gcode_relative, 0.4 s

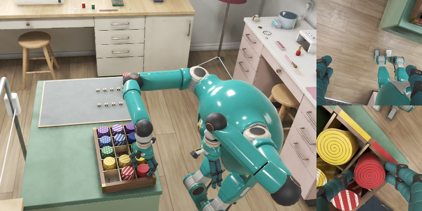R 479 16 68, -1 2 -100, -55 83 2, 55, tips 0 -37 145, 12 36 147, -12 36 147. L 330 251 247, -1 -1 -100, 0 -100 1, 126, tips 0 75 145, 12 -74 147, -12 -74 147. Base. Camera 915 924 1242, -37 -68 -63, -90 43 6

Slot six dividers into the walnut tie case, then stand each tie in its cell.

T1 G91 G1 X-7.7 Y-27.8 Z43.8 A-0.2 B-0.1 C0.2 S56.2
